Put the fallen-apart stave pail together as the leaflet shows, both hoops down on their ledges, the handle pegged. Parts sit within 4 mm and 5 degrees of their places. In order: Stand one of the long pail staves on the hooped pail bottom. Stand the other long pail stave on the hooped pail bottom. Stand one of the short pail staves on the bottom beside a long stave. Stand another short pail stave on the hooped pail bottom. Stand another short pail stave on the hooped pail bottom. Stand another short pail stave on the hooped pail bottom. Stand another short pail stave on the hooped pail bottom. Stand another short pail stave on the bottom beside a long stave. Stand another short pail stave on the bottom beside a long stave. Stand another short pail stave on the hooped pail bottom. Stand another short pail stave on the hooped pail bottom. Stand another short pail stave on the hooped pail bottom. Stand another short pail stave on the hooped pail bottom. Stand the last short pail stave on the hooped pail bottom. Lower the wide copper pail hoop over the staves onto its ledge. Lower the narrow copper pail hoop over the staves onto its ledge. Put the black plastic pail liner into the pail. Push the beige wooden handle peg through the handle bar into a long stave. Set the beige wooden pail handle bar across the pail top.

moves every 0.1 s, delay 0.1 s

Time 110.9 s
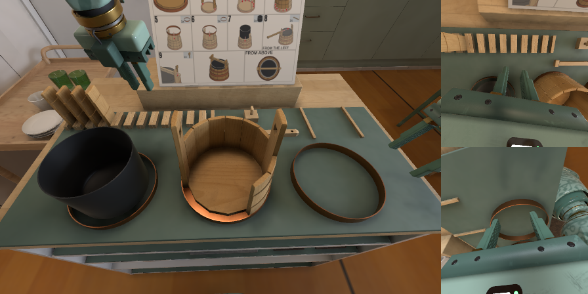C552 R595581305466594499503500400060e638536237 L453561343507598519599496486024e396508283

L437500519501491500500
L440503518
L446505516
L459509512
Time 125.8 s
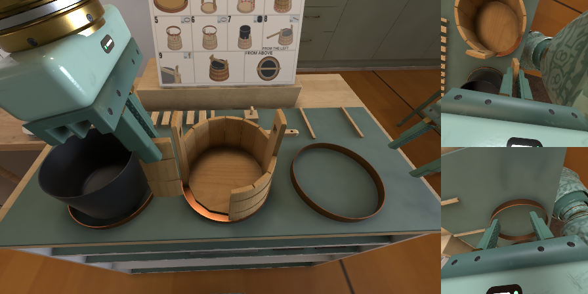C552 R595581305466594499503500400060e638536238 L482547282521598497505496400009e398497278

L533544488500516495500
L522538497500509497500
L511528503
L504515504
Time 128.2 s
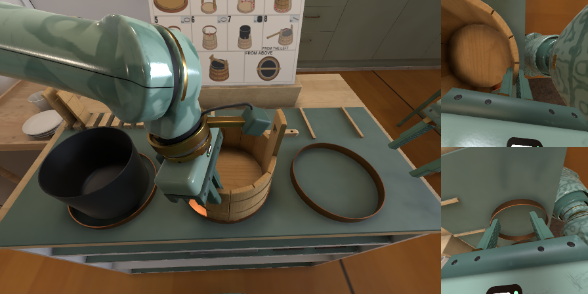C552 R595582305466594499503500400060e638536238 L498576283525596491480496402009e412515295

hold
hold
L500497500
L500492500
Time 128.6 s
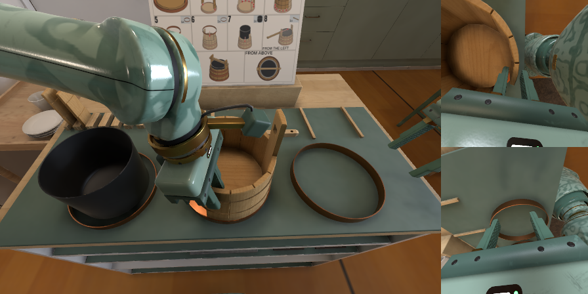C552 R595582305466594499503500400060e638536237 L498576283525596491480496402024e412516295

L500485500
L500479499
L497475500
L491475501
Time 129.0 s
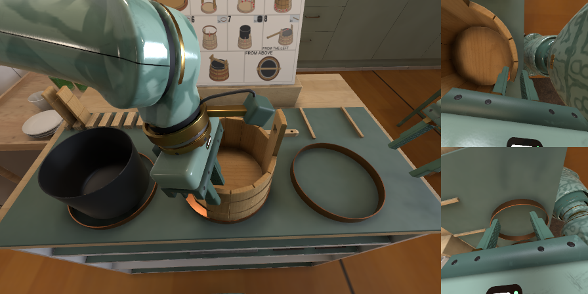C552 R595581305466594499503500400060e638536237 L498571283526596491480496402024e412512294

L477480503500498500500
L459488505499494501500
L445495508498486503500
L437499511497477505500
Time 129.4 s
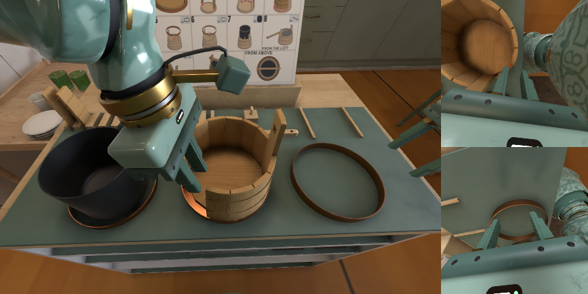C552 R595582305466594499503500400060e638536237 L488562284526596492483496401024e402509288

L437501517496471506500
L438501525496469506500
L441501532497468506500e471504466
L443500537497468506500
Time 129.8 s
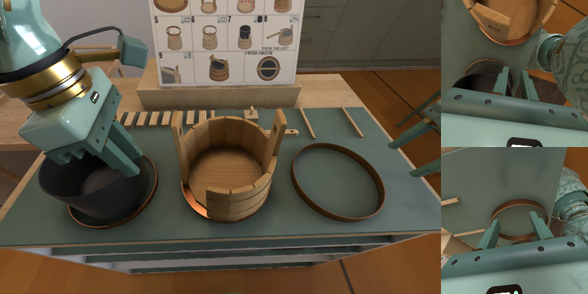C552 R595581305466594499503500400060e638536238 L463562292522598496522491403024e382512272

L446500541498468506500
L448500545498467506500
L450500547499467505500
L451500548499468504500
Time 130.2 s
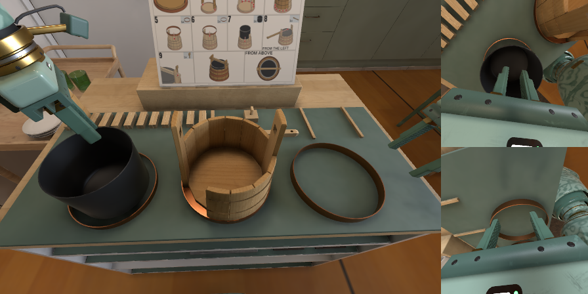C552 R595581305466594499503500400060e638536237 L440562309516599501563491423024e375514263

L452500548500468504500
L452501549501467504500
L453501549501467503500
L453501550502467503500
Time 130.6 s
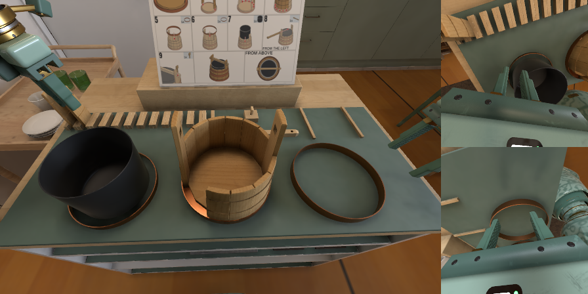C552 R595581305466594499503500400060e638536237 L421562329510599506591493460024e376514265

L455503548502472503500
L458505544502480502500e517501523
L467509535502488501500
L479514521502494501500
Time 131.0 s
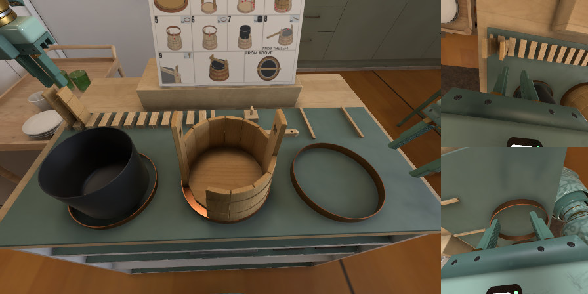C552 R595581305466594499503500400060e638536237 L402563349505599509600495498024e382514273

L491514509
L496508503
hold
L500500500500500501500
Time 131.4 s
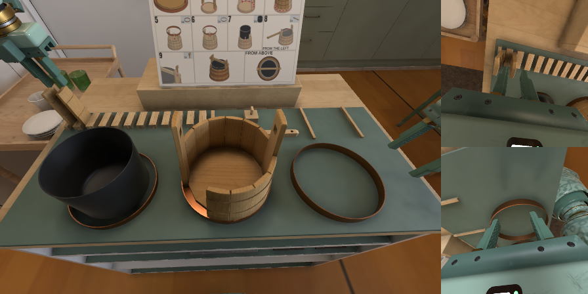C552 R595582305466594499503500400060e638536237 L397568355504599511600496503024e384517277

hold
hold
L500505499
L500512498
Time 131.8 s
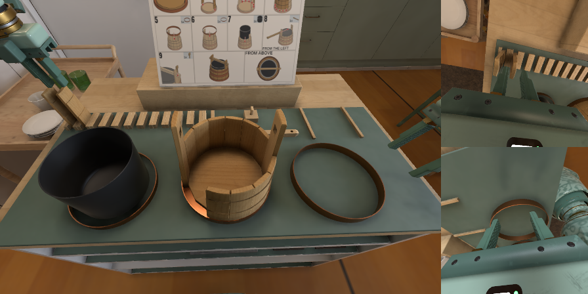C552 R595582305466594499503500400060e638536237 L397568355503599511600496503024e384517277

L500518499
L500518500
L500513499
L500506499
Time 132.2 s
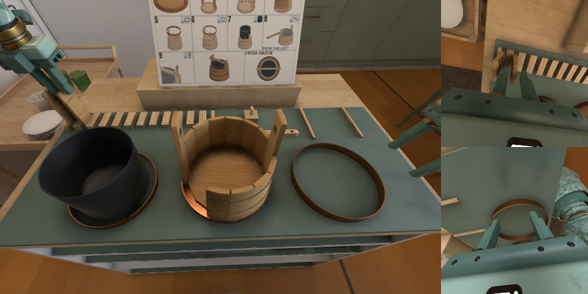C552 R595582305466594499503500400060e638536237 L397574355503599511600496503024e383520277

hold
hold
L501500500501501500476
hold
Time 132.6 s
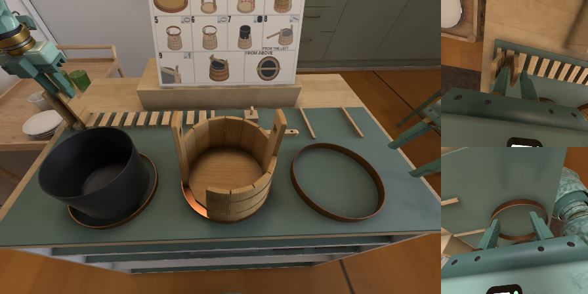C552 R595582305466594499503500400060e638536237 L397576355503599511600496503024e383521277

L500499499500500500500
hold
hold
hold
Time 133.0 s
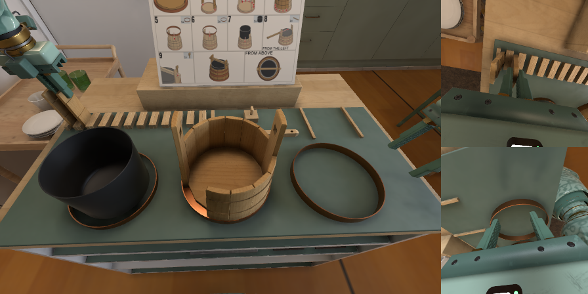C552 R595582305466594499503500400060e638536237 L397576355503599511600496502009e383521277

L500496499
L500491499
L500484500
L500479499
L504473497502504499500
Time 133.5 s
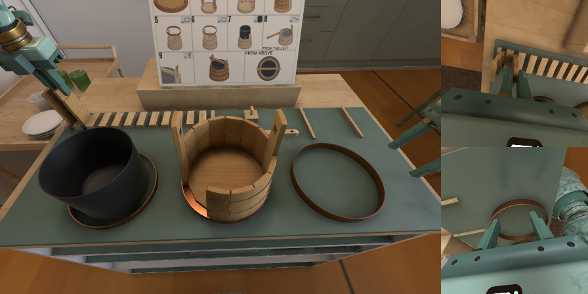C552 R595582305466594499503500400060e638536237 L397573354503599511600496502009e383519277

L508469492504509499500
L518463482506517499500e488488479
L527461472507525499500e485487473
L534460465506531501500
